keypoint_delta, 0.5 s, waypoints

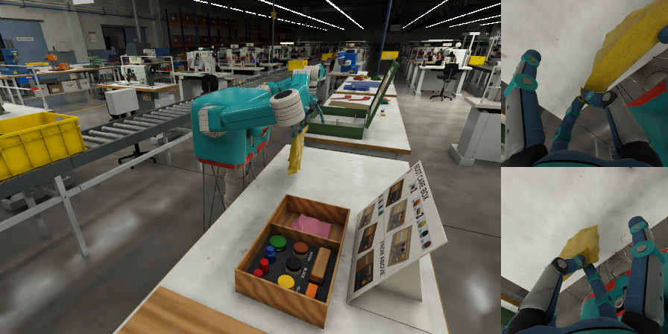R 202 339 1070, 1 100 0, -92 1 39, 0, tips 0 -7 124, 76 0 122, 0 6 125, -75 0 122. L 276 340 1239, 0 100 0, -39 0 -92, 0, tips 0 5 123, 75 0 122, 0 -8 123, -76 0 121. Base. Camera 616, 0 43 90, 100 1 0

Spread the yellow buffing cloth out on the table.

R484540507496499502504499499t500515491i500500500m500479487r500500500 L485540506498499501498499501t500490494i501500500m500517490r500500500 B500500500
